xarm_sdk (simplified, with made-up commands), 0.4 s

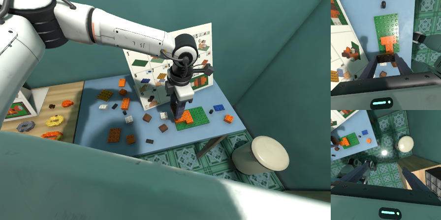R 373 -384 358, 0 0 -100, 0 -100 0, 128. L 426 31 81, -1 1 -100, -88 -47 1, 62. Head 12 57. Camera 138 15 512, 53 11 -84, 21 -98 0
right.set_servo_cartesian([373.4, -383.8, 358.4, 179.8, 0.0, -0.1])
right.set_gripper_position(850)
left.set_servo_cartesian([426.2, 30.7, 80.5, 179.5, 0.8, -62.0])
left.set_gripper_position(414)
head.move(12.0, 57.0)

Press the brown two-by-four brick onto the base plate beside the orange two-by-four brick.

right.set_servo_cartesian([373.4, -383.7, 358.2, 179.9, 0.0, -0.1])
left.set_servo_cartesian([449.5, -55.7, 59.5, 179.9, 0.2, -63.0])
left.set_gripper_position(350)
